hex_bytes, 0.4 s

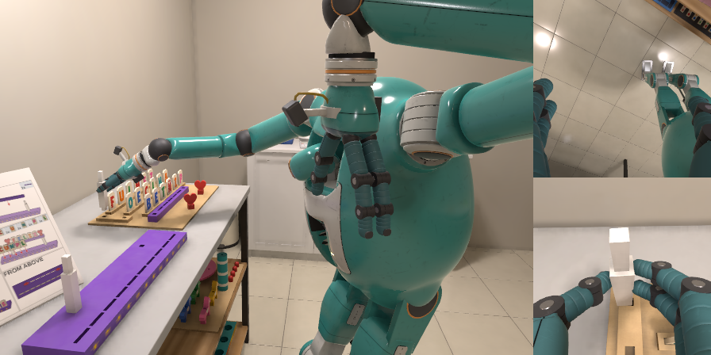R -523 365 1159, -84 55 6, 7 0 100, 15, tips 0 -16 145, 12 16 146, -12 16 146. L 98 163 458, 0 100 0, -31 0 95, 126, tips 0 75 145, 12 -74 147, -12 -74 147. Base. Camera 488, 0 27 96, 100 0 0

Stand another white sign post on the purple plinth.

78462D63FAEE80260EFE3800800800800800800800800800800800800800800800000800800800800800800800800800800800800
